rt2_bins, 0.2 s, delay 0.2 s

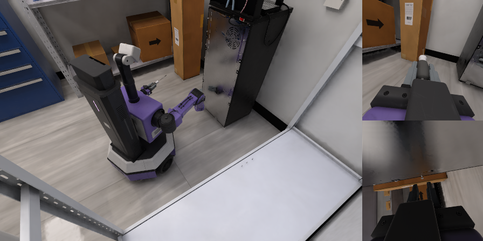R 717 -85 240, 87 49 0, -1 0 -100, 23. L 487 300 291, 100 0 0, 0 -100 -5, 29. Base. Camera -403 -727 1312, 51 41 -76, 60 -80 -3

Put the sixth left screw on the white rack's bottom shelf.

0 133 131 128 128 128 128 193 128 128 128 128 128 128 202 128 128 128
